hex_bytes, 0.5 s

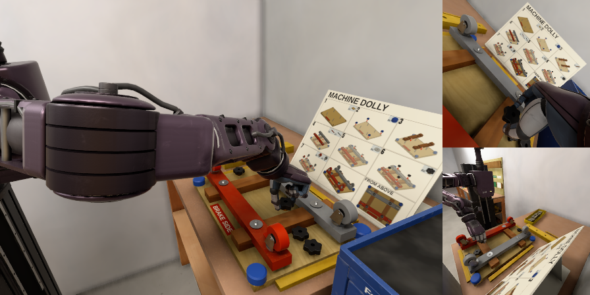R 121 346 464, 0 100 0, 87 0 49, 19, tips 13 16 104, 13 59 105, 5 37 57, -8 33 51, -17 33 46. Base. Camera 435, -3 41 91, 100 7 0

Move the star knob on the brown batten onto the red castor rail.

8974B98127FE8104C1F078008008008008008008008017ED80280B7EB8008007F3800800800
